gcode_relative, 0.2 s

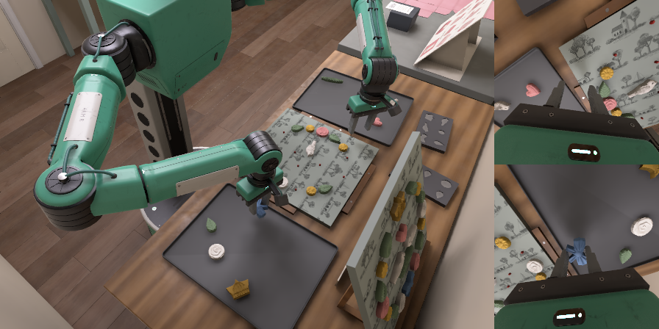R 530 -248 63, 1 -1 -100, -28 -96 0, 32. L 629 173 62, 0 0 -100, -62 -78 0, 47. Base. Camera 779 -651 810, -37 52 -77, 82 58 0

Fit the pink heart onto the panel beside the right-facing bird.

T1 G91 G1 X-19.4 Y40.1 Z0.3 A0.1 B-0.1 C16.9 S0.0
T2 G91 G1 X6.0 Y27.5 Z-1.5 A0.0 B0.0 C9.3 S46.8
